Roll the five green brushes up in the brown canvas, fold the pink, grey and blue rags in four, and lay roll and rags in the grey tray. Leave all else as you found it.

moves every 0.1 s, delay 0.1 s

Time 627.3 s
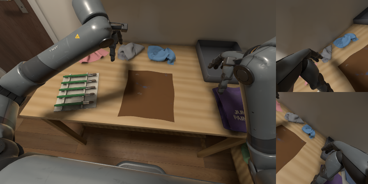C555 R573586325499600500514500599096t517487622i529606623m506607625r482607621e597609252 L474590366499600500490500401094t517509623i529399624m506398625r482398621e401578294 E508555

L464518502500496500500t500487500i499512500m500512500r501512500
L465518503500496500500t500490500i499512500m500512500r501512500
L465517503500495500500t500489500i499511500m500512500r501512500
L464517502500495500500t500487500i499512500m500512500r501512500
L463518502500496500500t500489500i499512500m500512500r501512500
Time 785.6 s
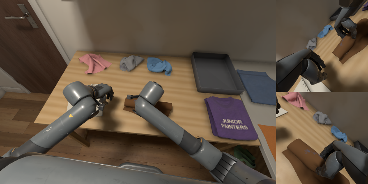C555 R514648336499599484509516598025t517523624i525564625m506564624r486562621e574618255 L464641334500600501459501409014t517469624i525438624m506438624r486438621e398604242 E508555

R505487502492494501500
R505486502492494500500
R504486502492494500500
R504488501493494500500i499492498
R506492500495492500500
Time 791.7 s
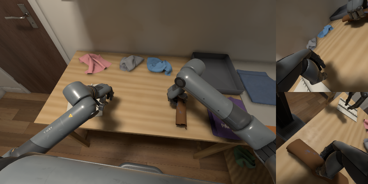C555 R558646333549587495414549509024t517523624i525564625m506564625r486562621e603599263 L464641334500600501459501409014t517469624i525438624m506438624r486438621e398604242 E508555

R512507499
R514506498
R514506498500500499500
R514506498
R514506499
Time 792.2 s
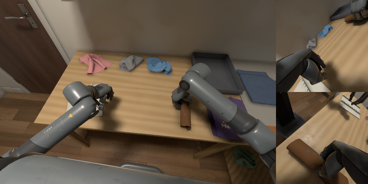C555 R565650332550587495414550509024t517523624i525564625m506564625r486562621e605599259 L464641334500600501459501409014t517469624i525438624m506438624r486438621e398604242 E508555

R514506499
R514506498
R513505498
R512503499
R510502499
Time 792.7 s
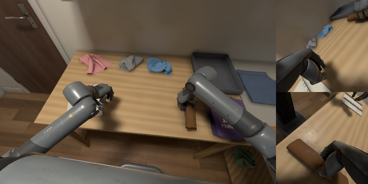C555 R572653332550587494414550509024t517523624i525564625m506564625r486562621e608598256 L464641334500600501459501409014t517469624i525438624m506438624r486438621e398604242 E508555

R510503499
R511503499
R511503498
R510503498
R509503499
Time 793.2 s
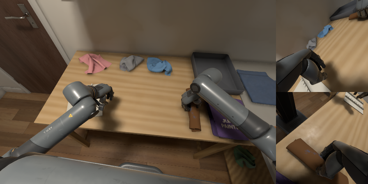C555 R578655331550587494414550509024t517523624i525564625m506564625r486562621e610597254 L464641334500600501459501409014t517469624i525438624m506438624r486438621e398604242 E508555

R506503500
R503503500
R501502499
R501502499
hold
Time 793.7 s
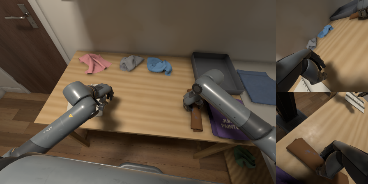C555 R580656331550587495414550509024t517523624i525563625m506563624r486562621e611597253 L464641334500600501459501409014t517469624i525438624m506438624r486438621e398604242 E508555

hold
hold
hold
hold
hold
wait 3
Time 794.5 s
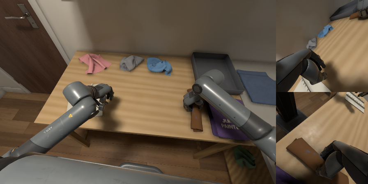C555 R580656331550587495414550509024t517523624i525563625m506563624r486562621e611597253 L464641334500600501459501409014t517469624i525438624m506438624r486438621e398604242 E508555

hold
hold
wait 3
R501501500500500501500t501512498i500494498m500499500r500501500
R501501500500500502500t500503499i500503499m500506500r499508501
R501500500500500503500t500493500i501514500m500513501r499513500
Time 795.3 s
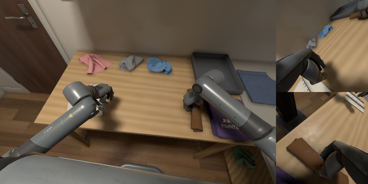C555 R580656331549587495413549509024t517523624i525564625m506563624r486563621e611597253 L464641334500600501459501409014t517469624i525438624m506438624r486438621e398604242 E508555

R500500500500500503500t500490500i502517500m500517501r498517500
R500500500501500503500t500489500i501514500m500517501
R500499500501500503500t500494500m500507500
R499500500500500503500i501507500m500504500
R499501500500500503500i501506500m500502500
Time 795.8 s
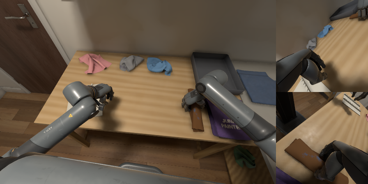C555 R580655331544590496411544510050t517513624i526579625m506581625r484581621e611596252 L464641334500600501459501409014t517469624i525438624m506438624r486438621e398604242 E508555

R500500500500500503500
R500500500500500502500i501506500m500500499
Rm500499500
hold
hold
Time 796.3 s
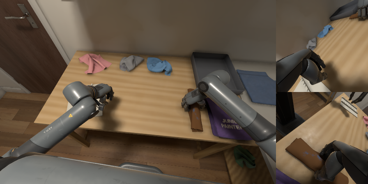C555 R580655331541591496409541510053t516512624i527582625m506582625r484581621e611596251 L464641334500600501459501409014t517469624i525438624m506438624r486438621e398604242 E508555

R499497500500500501500
R498493500i500503500
R499491500500500501500i500499500
R499491500501500502500i500497500
R499491500501500502500i500497500
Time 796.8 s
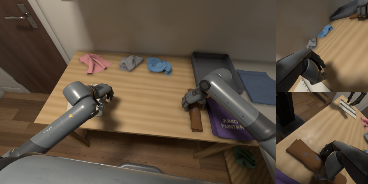C555 R579652331538592496408539510053t516512624i527583625m506581625r484581621e612596250 L464641334500600501459501409014t517469624i525438624m506438624r486438621e398604242 E508555

R498491501500500502500i500498500
R497489503500503503500
R495487504500505503500
R494486504501505504500
R494486504501506504500
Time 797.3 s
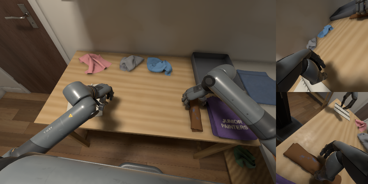C555 R577646332533594495407533515053t517512624i527581625m506581625r484581621e613595251 L464641334500600501459501409014t517469624i525438624m506438624r486438621e398604242 E508555

R495487504501506504500
R495486504501505504500e497503501
R494486504500505504500
R494488504500506503500
R497493503501504502500
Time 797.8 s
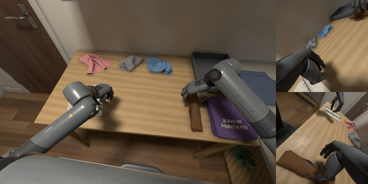C555 R574638334526596493407527526053t517512624i527581625m506581625r484581621e612596251 L464641334500600501459501409014t517469624i525438624m506438624r486438621e398604242 E508555

R499497501
hold
hold
B501500501
B509500506
B524500516
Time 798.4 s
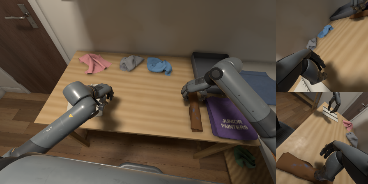C555 R573638335525597493407526527053t517512624i527581625m506581625r484581621e612596253 L464641334500600501459501409014t517469624i525438624m506438624r486438621e398604243 E508555

L500502503499500500500 B539501526
B547501532
L499502504 B548501531
R499500500 B540501526
B526501517
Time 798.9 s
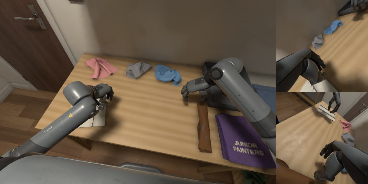C555 R573638334525597493407526527053t517512624i527581625m506581625r484581621e611596252 L464641333500600500459500409014t517469624i525438624m506438624r486438621e398604241 E508555

R500497495
hold
L501498497
hold
hold
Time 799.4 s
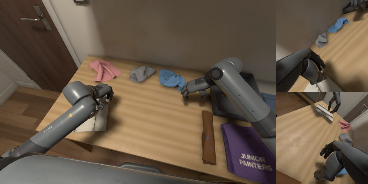C555 R573637335525597493407526527053t517512624i527581625m506581625r484581621e612596252 L464641334500600501459501409014t517469624i525438624m506438624r486438621e398604243 E508555

hold
hold
hold
hold
hold
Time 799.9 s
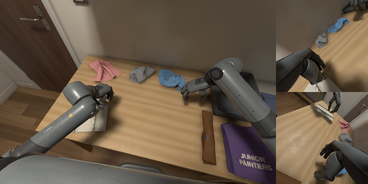C555 R573638335525597493407526527053t517512624i527581625m506581625r484581621e612596251 L464641334500600500459500409014t517469624i525438624m506438624r486438621e398604243 E508555

hold
R500499500 L500499500
Re501505501 Le499505502
Re502509502 Le498510503
Re503511503 Le497513505
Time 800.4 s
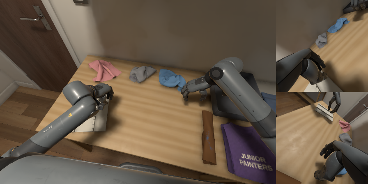C555 R573636335525597493407526527053t517512624i527581625m506581625r484581621e612596252 L464639334500600500459500409014t517469624i525438624m506438624r486438621e398605243 E508555

Re503512504 Le497514506
Re502514504 Le497516506
Re502514504 Le497516506
Re502513504 Le498516507
Re502512504 Le498515506
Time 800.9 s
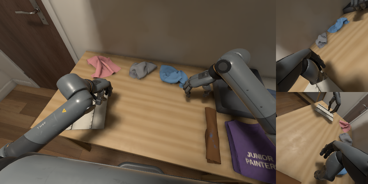C555 R573626335525597493407526527053t517512624i527581625m506581625r484581621e613594253 L464629334500600500459500409014t517469624i525438624m506438624r486438621e396603246 E508555

Re502510504 Le498512505
R500500500e501507503 Le499509504
Re501505502 L500500500
hold
hold
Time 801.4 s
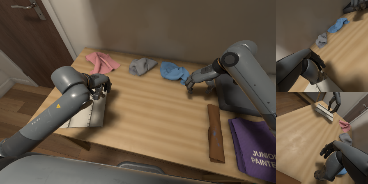C555 R573620335525597493407526527053t517512624i527581625m506581625r484581621e614591255 L464623334500600500459500409014t517469624i525438624m506438624r486438621e396602248 E508555

hold
hold
L500501510500493500500t500503500i500496500m500496500r500496500
L500500522500486500500t500509500i501491500m500491500r499491500
R500501501 L501499527500484500500i501491500m500491500r499491500
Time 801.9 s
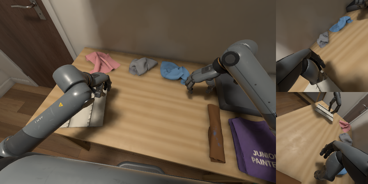C555 R573620335525597493407526527053t517512624i527581625m506581625r484581621e614591255 L464623339500600500469500405021t517472624i525435624m506434624r486434621e398604253 E508555

L501500526500484500500
L500500526500483500500
L500499526500483500500
L500499526500484500500
L500500526500484500500
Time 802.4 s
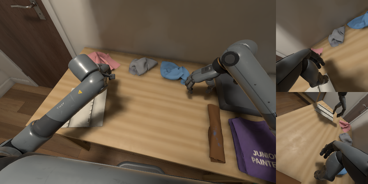C555 R573620335525597493407526527053t517512624i527581625m506581625r484581621e614591255 L464623353500600500500500400032t517478623i526429624m506429625r485428621e408608266 E508555

L501500525500484500500
L501499525500483500500
L500499526500483500500
L500500526500484500500
L501500525500484500500
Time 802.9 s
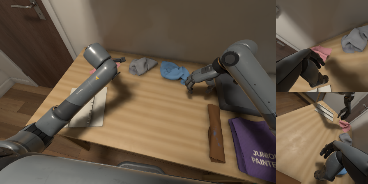C555 R573620335525597493407526527053t517512624i527581625m506581625r484581621e614591255 L464623368500600499532499405033t517478624i526429624m506429625r485428621e419609280 E508555

L501500524501484500500
L501501522501485500500
L501503519500485500500
L501504517500485500500
L502505517500486500500
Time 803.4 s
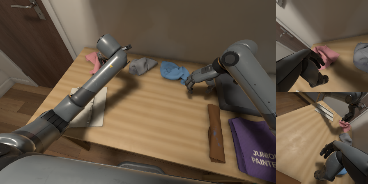C555 R573620335525597493407526527053t517512624i527581625m506581625r484581621e614591255 L464624380501600500559499419033t517478624i526429624m506429625r485428621e430606290 E508555

L502505517500486500500
L501505517500485500500e517490517
L501504517500485500500
L502504518500485500500
L502505518500486500500
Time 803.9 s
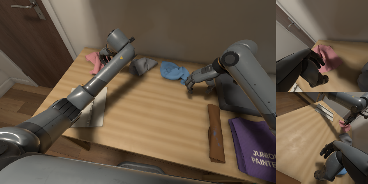C555 R573620335525597493407526527053t517512624i527581625m506581625r484581621e614591255 L465627390501600500579499439033t517478624i526429624m506429625r485428621e441601299 E508555

L502505518500486500500
L501504517500485499500
L501504517500485499500
L502505517500486500500
L502505516500487500500
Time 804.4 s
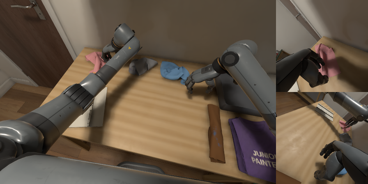C555 R573620335525597493407526527053t517512624i527581625m506581625r484581621e614591255 L466629400502600499593498464033t517478624i526429624m506429625r485428621e453591308 E508555

L501506512500491500500
L500508507500495500500
L500510504500496500500
L501511504500497500500
L501510504500498500500
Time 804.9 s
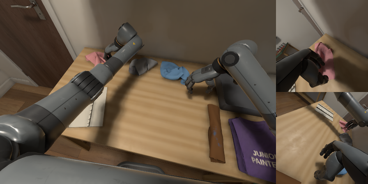C555 R573620335525597493407526527053t517512624i527581625m506581625r484581621e614591255 L466634404502600499597498475033t517478624i526429624m506429625r485428621e462583312 E508555

L500509504500498500500
L500505502
L500501500501499500500
L499500500
L499500500
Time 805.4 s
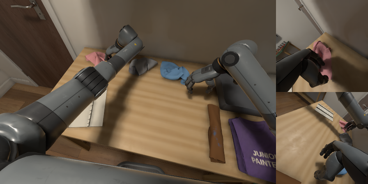C555 R573620335525597493407526527053t517512624i527581625m506581625r484581621e614591255 L466637405502600500597498477033t517478624i526429624m506429625r485428621e464580312 E508555

L500501500
L500503501
L500504501
L501505501499500499500
L501506502
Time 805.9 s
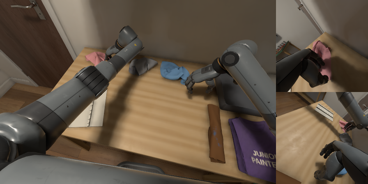C555 R573620335525597493407526527053t517512624i527581625m506581625r484581621e614591255 L466638406503600499597497477033t517478624i526429624m506429625r485428621e466579313 E508555

L501506502
L500505501
L500503501
Le500498500
hold
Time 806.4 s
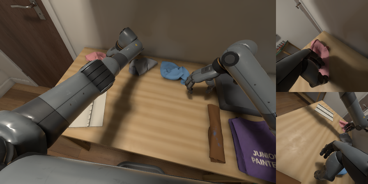C555 R573620335525597493407526527053t517512624i527581625m506581625r484581621e614591255 L466641406503600499597497477033t517478624i526429624m506429625r485428621e470574313 E508555

hold
hold
hold
L500501500
L500502500
hold
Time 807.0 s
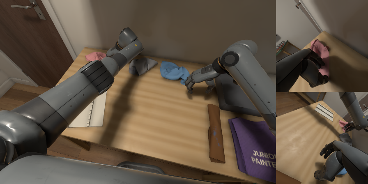C555 R573620335525597493407526527053t517512624i527581625m506581625r484581621e614591255 L466641406503600499597496477033t517478624i526429624m506429625r485428621e471574313 E508555

hold
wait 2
L500501500
L500502500
hold
hold
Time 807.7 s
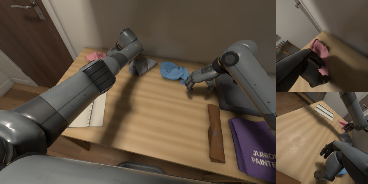C555 R573620335525597493407526527053t517512624i527581625m506581625r484581621e614591255 L466642406503600499597497477033t517478624i526429624m506429625r485428621e472573313 E508555

hold
hold
L500502500
Li500500501
hold
hold
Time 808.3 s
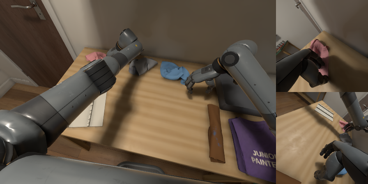C555 R573620335525597493407526527053t517512624i527581625m506581625r484581621e614591255 L466642407503600499597497477033t517478624i526429625m506429625r485428621e472573314 E508555

hold
Lt500495500i499507500m500505500r501506500
L500503500500500500500
Li499507499m500505500r501506500
Lt500496500i499507499m500505500r501506500
L500502499t500496500i499506500m500505500r501506500
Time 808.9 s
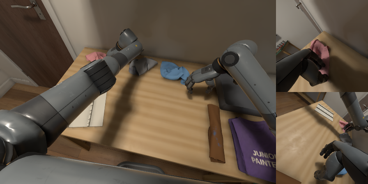C555 R573620335525597493407526527053t517512624i527581625m506581625r484581621e614591255 L466642407503600500597497477022t517473623i525436625m506434625r486435621e472573314 E508555

Lm500505500r501506500
Lt500496500i500505500m500505500r501506499
Lt500496500i499506500m500505500r501506499
Lt500495500i499506500m500505500r501506500
Lt500495500i499506500m500505500
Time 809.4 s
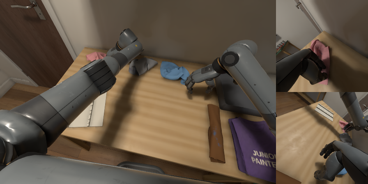C555 R573620335525597493407526527053t517512624i527581625m506581625r484581621e614591255 L466642407503600500597497477008t517467624i524444625m506442625r487444621e472573314 E508555

Lt500495500i499507499m500505500r500505500
Lt500495500m500505500r501506500
Lt500495500m500505500
Lt500495500m500505500
Lt500494500m500504500
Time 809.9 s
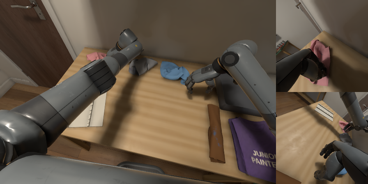C555 R573620335525597493407526527053t517512624i527581625m506581625r484581621e614591255 L466642407503600499597497477000t517462624i524450625m506449625r487452621e472573313 E508555

Lt500493499
Lt501494498i500503499
Lt501489496i499507497m500503498
Lt502485494i499510496m500505497
Lt502484494i499510496
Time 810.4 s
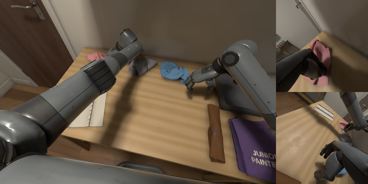C555 R573620335525597493407526527053t517512624i527581625m506581625r484581621e614591255 L466642407503600499597497477000t516459624i524450625m506452625r487452621e472573313 E508555

hold
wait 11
L500499499e497504500
L500497500e490506501
L499494501e488506501
L499493499e488507502
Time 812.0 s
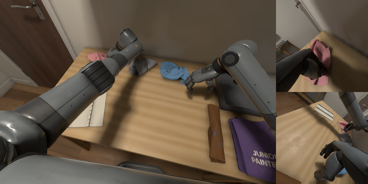C555 R573620335525597493407526527053t517512624i527581625m506581625r484581621e614591255 L466641406503600499597497477000t516458624i524450625m506452625r487452621e468576313 E508555

L499490498e484510501
L499487497e482511501
L498485497
L498484497
L499484496
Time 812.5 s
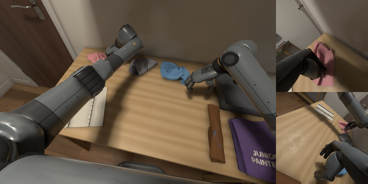C555 R573620335525597493407526527053t517512624i527581625m506581625r484581621e614591255 L466634405503600500597497477000t516458624i524450625m506452625r487452621e460580313 E508555

L499486496t501499500i500499500m500497500r500496500
L500492498t501500500i500498500m500496500
hold
Lt500498499i500501499m500499500
Lt500497499i500502499
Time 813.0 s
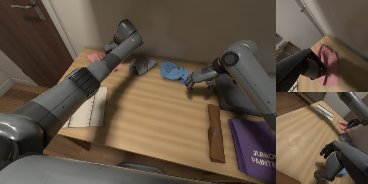C555 R573620335525597493407526527053t517512624i527581625m506581625r484581621e614591255 L466630404503600499597497477000t516459624i524447625m506448625r487449621e458581313 E508555

Lt500496499m500501500
Li500503499
hold
Lt501497499i500502499
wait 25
L501502500t500498499i500502500r500499500
L502504500500500501500t500506500i500495501m500494500r499493500
L503505500t500516500i501486501m500485500r499484500
L503505501500500501500t501518500i502483500m500481500r498481500
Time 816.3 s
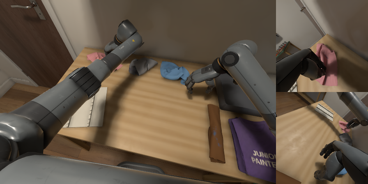C555 R573620335525597493407526527053t517512624i527581625m506581625r484581621e614591255 L466631404502600499597498477000t516460623i524445625m506446625r487445621e459581313 E508555

L503505501501500502500t500517500i501485500
L503504501i501491499m500492500
L503505501500500501500t500505500r500497500
L503505501500500501500m500498500
L503505500t501500500
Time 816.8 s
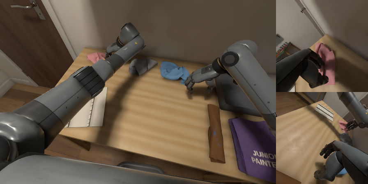C555 R573620335525597493407526527053t517512624i527581625m506581625r484581621e614591255 L468634405500600500597500477036t516480623i526427625m506428625r485427621e464579313 E508555

L502505500501500502500
L503505501i500501500
L503505501500500501500
L501505500
L501506500
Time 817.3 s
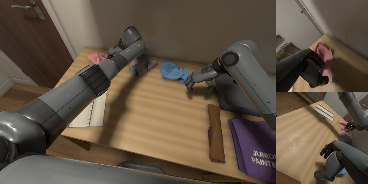C555 R573620335525597493407526527053t517512624i527581625m506581625r484581621e614591255 L469637405497600500597503477036t517479623i526428625m506427625r485427621e468577313 E508555

L500507500
L500506500
L500506500
L500506500
hold
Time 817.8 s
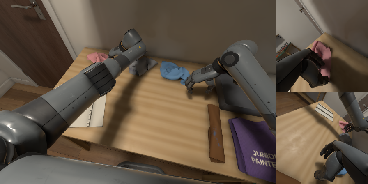C555 R573620335525597493407526527053t517512624i527581625m506581625r484581621e614591255 L469640405497600500597503477035t517479623i526428625m506427625r485427621e473575313 E508555

L500500500
hold
hold
hold
L500501500
L500502500
